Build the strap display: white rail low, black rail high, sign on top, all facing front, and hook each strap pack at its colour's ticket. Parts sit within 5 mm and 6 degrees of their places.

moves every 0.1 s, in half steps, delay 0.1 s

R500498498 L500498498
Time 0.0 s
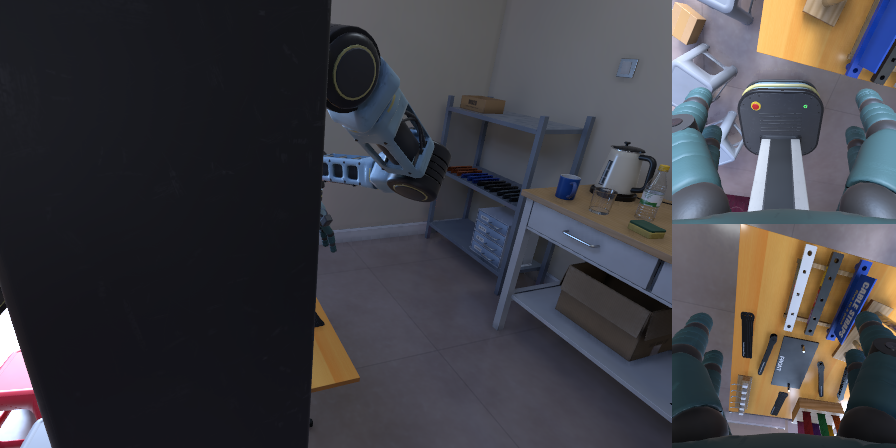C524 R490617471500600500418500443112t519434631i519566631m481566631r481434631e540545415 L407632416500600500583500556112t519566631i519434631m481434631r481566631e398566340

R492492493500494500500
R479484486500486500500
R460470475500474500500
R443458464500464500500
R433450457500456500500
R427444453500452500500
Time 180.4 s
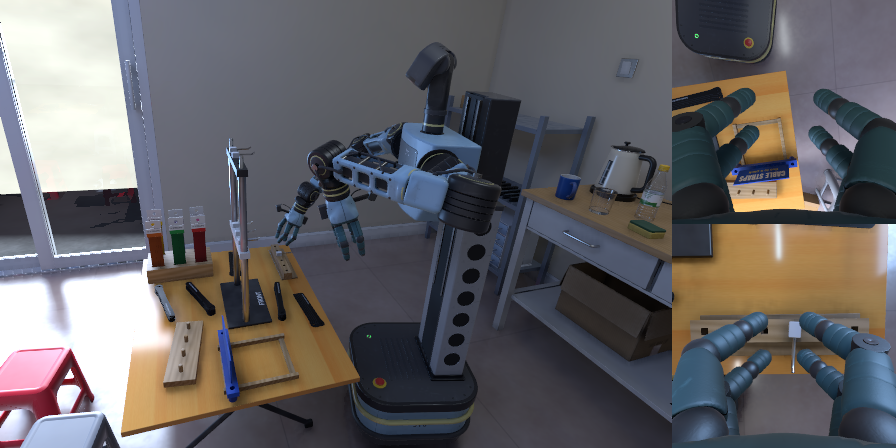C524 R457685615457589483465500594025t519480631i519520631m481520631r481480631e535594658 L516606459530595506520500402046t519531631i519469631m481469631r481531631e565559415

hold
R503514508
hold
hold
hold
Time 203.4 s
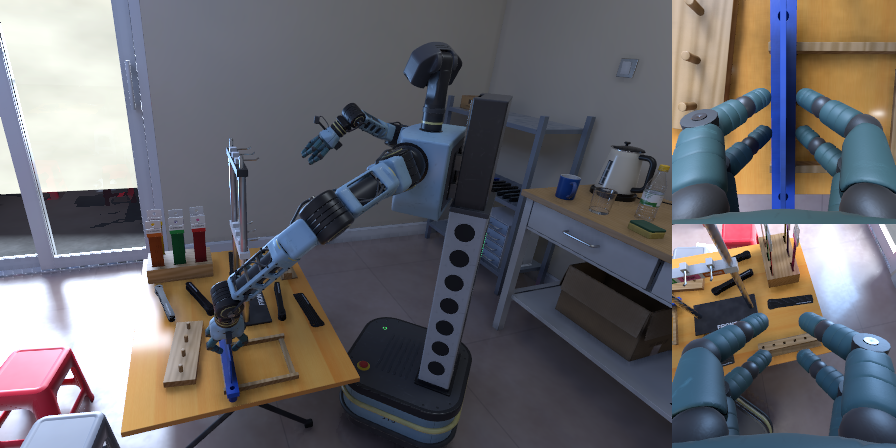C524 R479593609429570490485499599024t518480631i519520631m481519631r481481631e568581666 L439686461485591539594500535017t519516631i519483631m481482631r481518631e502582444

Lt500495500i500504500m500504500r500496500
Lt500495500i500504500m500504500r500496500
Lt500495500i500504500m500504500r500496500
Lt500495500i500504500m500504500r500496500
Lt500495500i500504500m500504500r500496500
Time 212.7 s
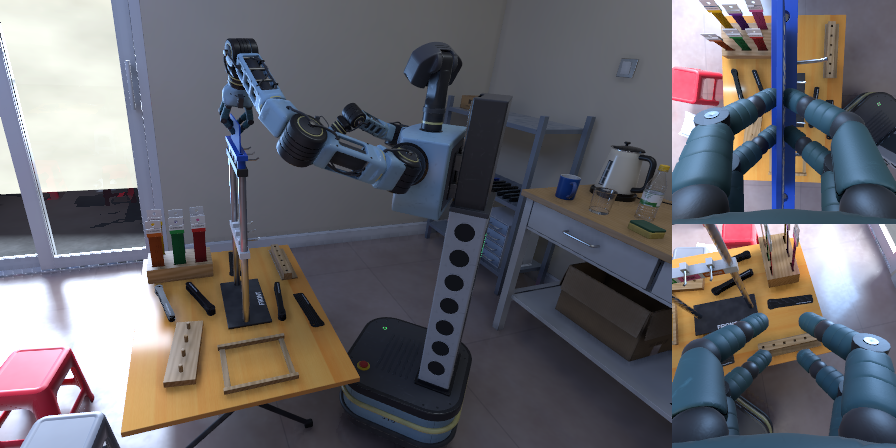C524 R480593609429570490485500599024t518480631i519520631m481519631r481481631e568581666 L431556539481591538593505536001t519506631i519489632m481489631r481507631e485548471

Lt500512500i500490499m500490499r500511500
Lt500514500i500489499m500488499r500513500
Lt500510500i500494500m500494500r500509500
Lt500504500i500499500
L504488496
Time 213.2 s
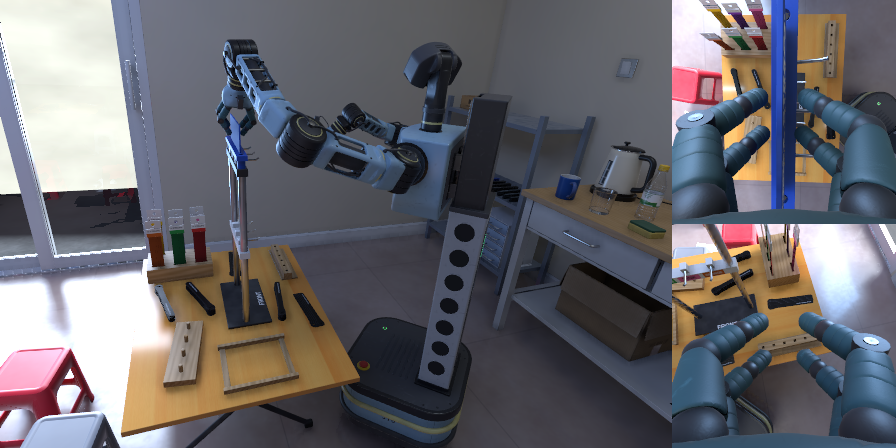C524 R480593609429570490485500599024t518480631i519520631m481519631r481481631e568581666 L431557539481591538593504536024t519519630i519479631m481480630r481518631e485548470

L509470489e506482502
L514450479
L516432473
L524430478504502500500
L533438492508504503500
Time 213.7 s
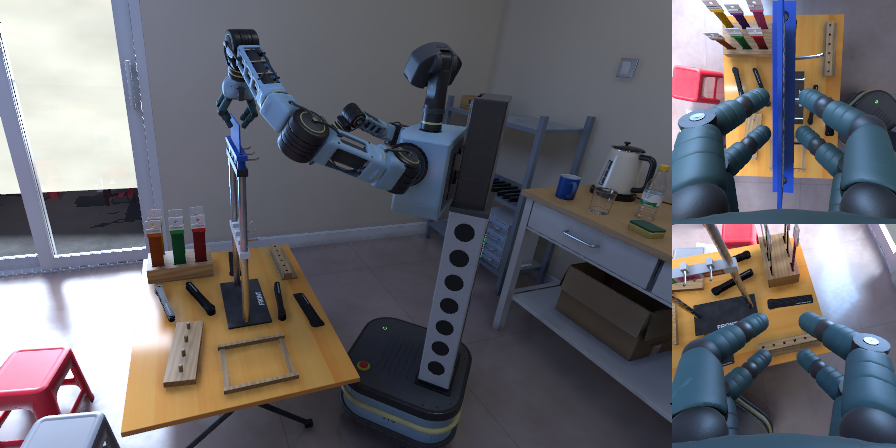C524 R480593609429570490485500599024t518480631i519520631m481519631r481481631e568581666 L433548535481591538593504535022t519519631i519481631m481480631r481519630e487544471

L551448512514510503500
L576456530520516503500
L589458539522520502500
L592458537520522497500
L574464528514518497500
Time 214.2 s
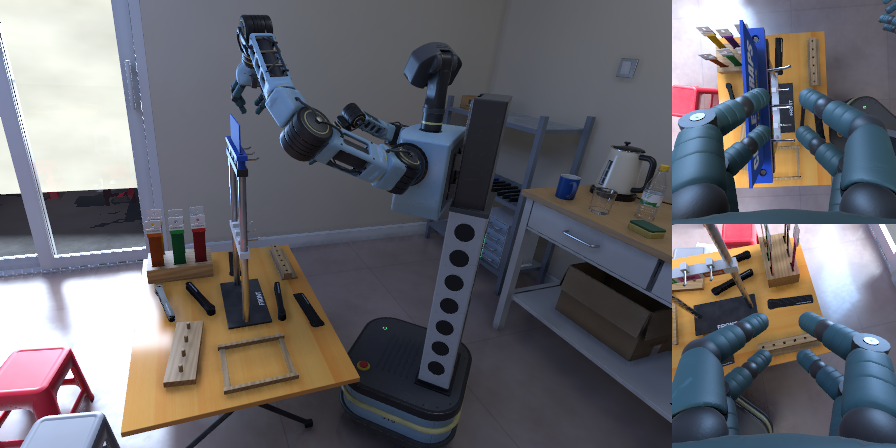C524 R480593609429570490485500599024t518480631i519520631m481519631r481481631e568581666 L446539540484585549596502527022t519519631i519481631m481480631r481519630e488544468

hold
L523488508
L510494503502504498500
hold
hold
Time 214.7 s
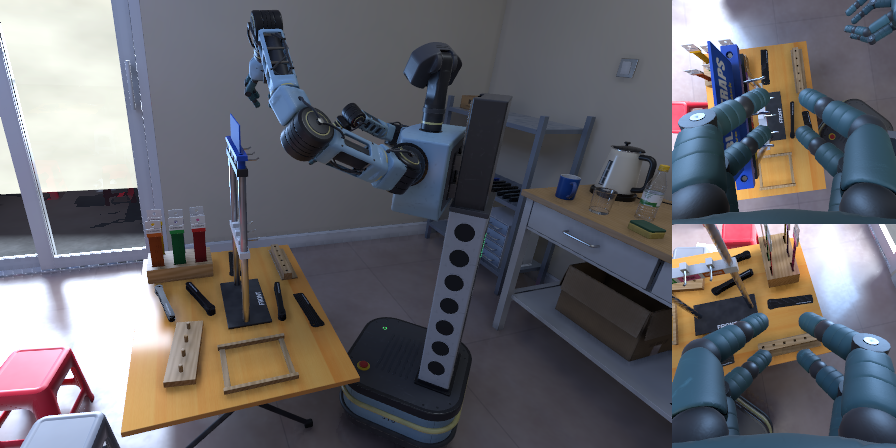C524 R479593609429570490485500599024t518480631i519520631m481519631r481481631e568581666 L451536542488584553598500522022t519519631i519481631m481480631r481519630e488544467

L504500500
B500499501
B501495504
B503490510
B505485516
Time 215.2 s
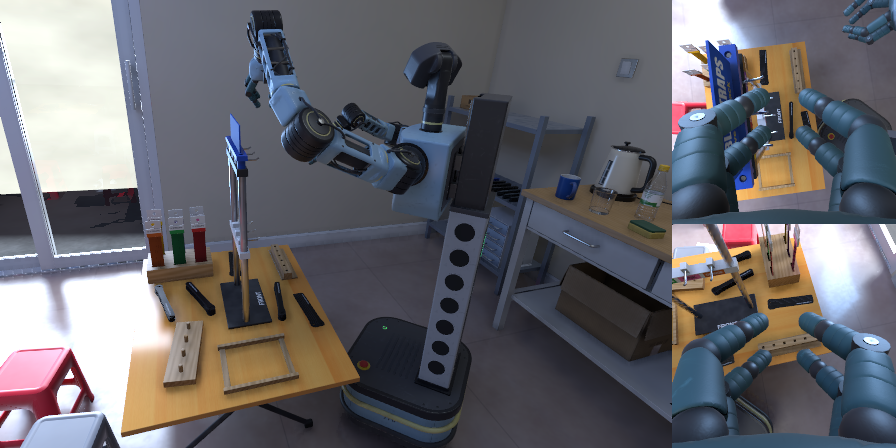C524 R479593609430570489484499599024t518480631i519520631m481519631r481481631e567581668 L452536542488584554597500523022t519519631i519481631m481480631r481519630e490544468

B507480522
B509474527
B511469533
B512464538
B514460542
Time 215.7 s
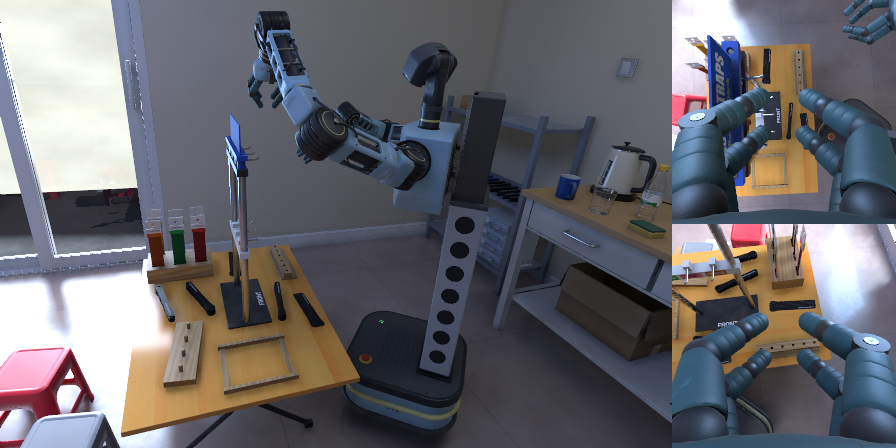C524 R474593612431570483475499597024t518480631i519520631m481519631r481481631e558581677 L453536543483584552595500531022t519519631i519481631m481480631r481519630e496544472

B516456547
B518452552
B519447556
B521444560
B522441563
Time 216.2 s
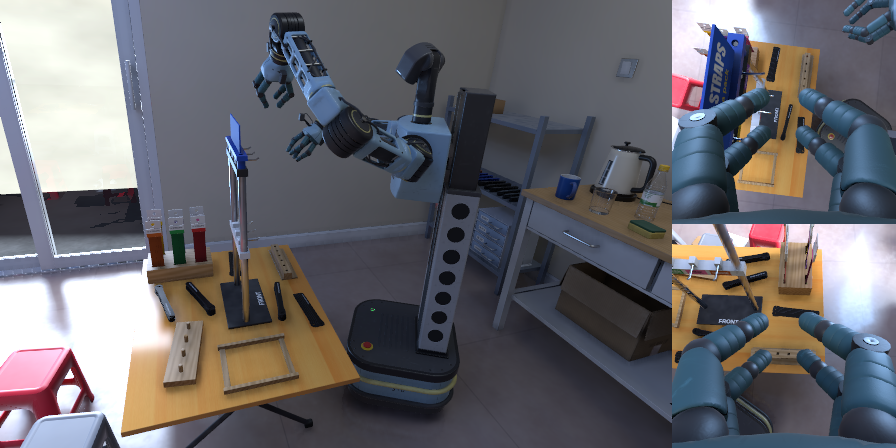C524 R463593617436570469456499590024t518480631i519520631m481519631r481481631e531581699 L457536545473584548587500550022t519519631i519481631m481480631r481519630e514544485

B524438566
B525435569
B526433572
B526431574
B527429576
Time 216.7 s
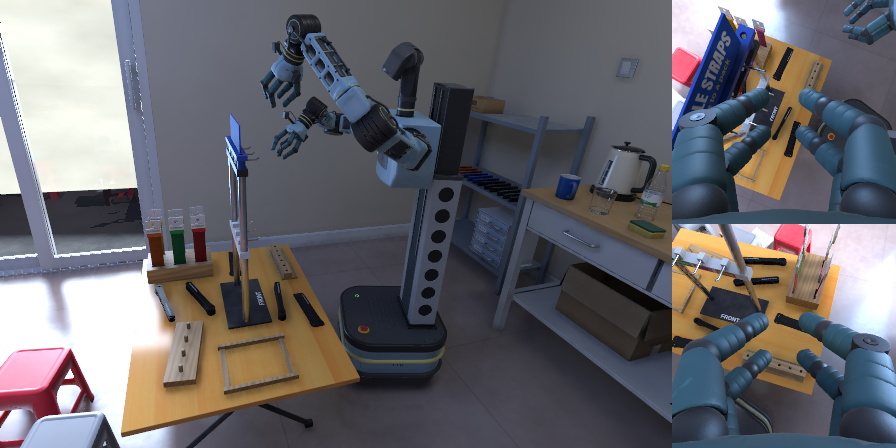C524 R448593621445570454435500576024t518480631i519520631m481519631r481481631e493581716 L460536549462584539571500570022t519519631i519481631m481480631r481519630e531544505

B528428578
B529427579
B529427579
B529427578
B528427578
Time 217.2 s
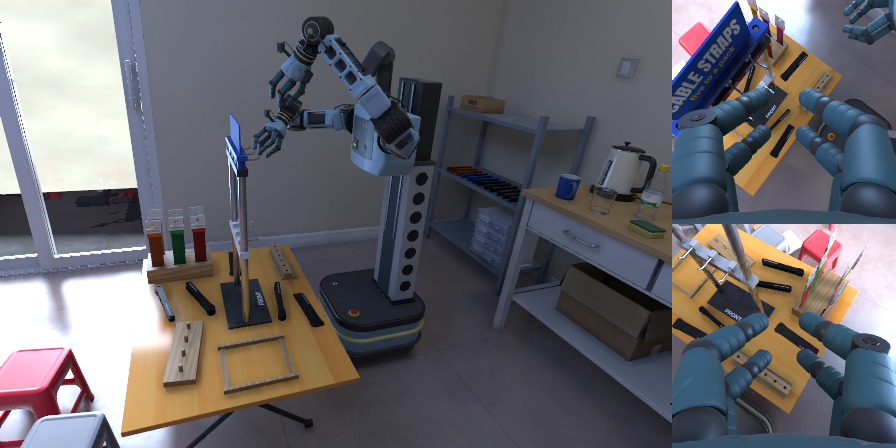C524 R431593620460570441417500555024t518480631i519520631m481519631r481481631e448581724 L462536554452584527549500587022t519519631i519481631m481480631r481519630e542544531

B528428578
B528429577
B527430575
B526432573
B525434570
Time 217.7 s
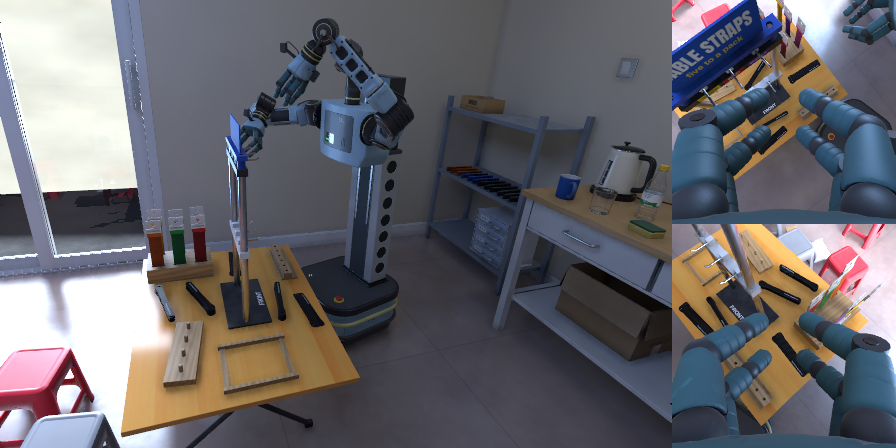C524 R416593614478570432405500530024t518480631i519520631m481519631r481481631e404581719 L463536559447584513524500597022t519519631i519481631m481480631r481519630e547544559

B524437568
B523439565
B522442561
B520446557
B518450554
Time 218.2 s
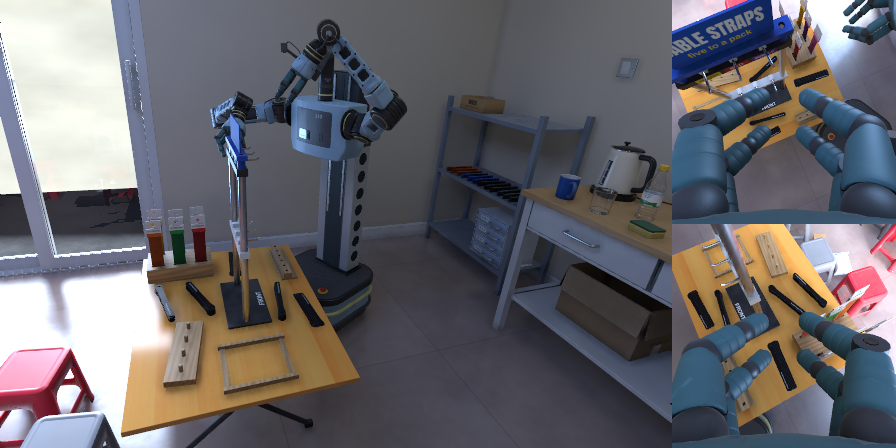C524 R404593607494570429400500508024t518480631i519520631m481519631r481481631e369581706 L462536564445584501501500600022t519519631i519481631m481480631r481519630e544544583

B516454550
B515458545
B513463540
B512467535
B510472529
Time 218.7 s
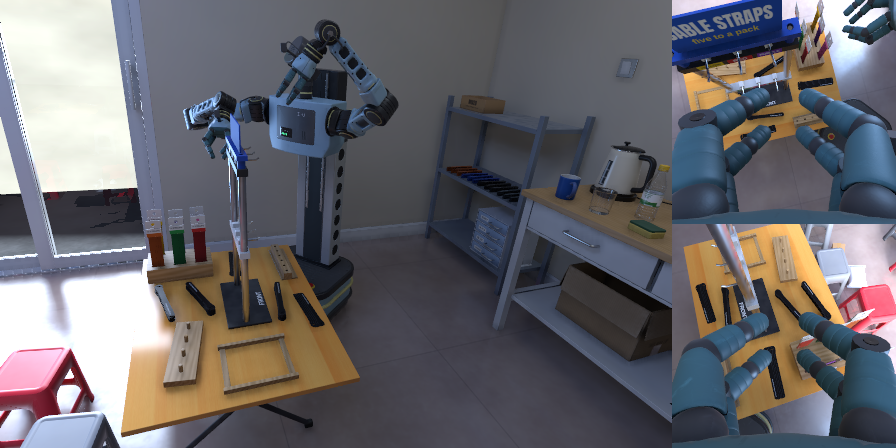C524 R398593600505570429400500492024t518480631i519520631m481519631r481481631e347581692 L462536567446584492485500599022t519519631i519481631m481480631r481519630e540544598

B508477524
B505482518
B504488513
B502493507
hold
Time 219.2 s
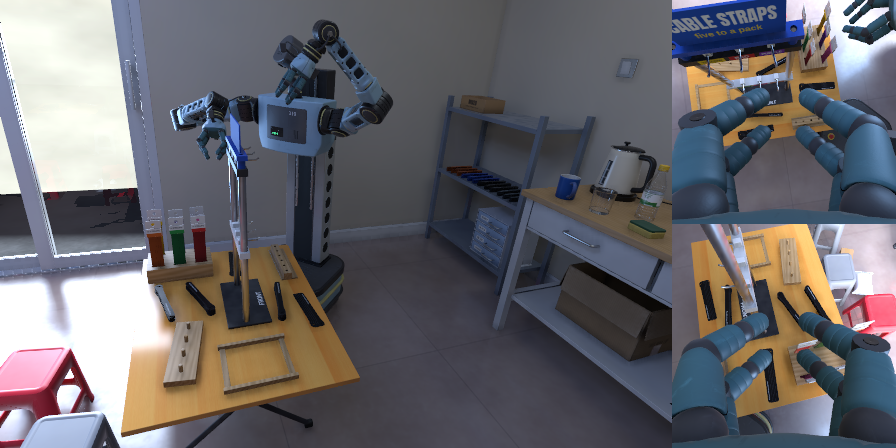C524 R395593597510570429401500486024t518480631i519520631m481519631r481481631e339581686 L462536568446584489479500598022t519519631i519481631m481480631r481519630e537544604

hold
hold
R499520488502504504500t501489500i500511500m500511500r500489500
R494544473501508510500t501485500i500515500m500515500r500485500
R488570469503512512500
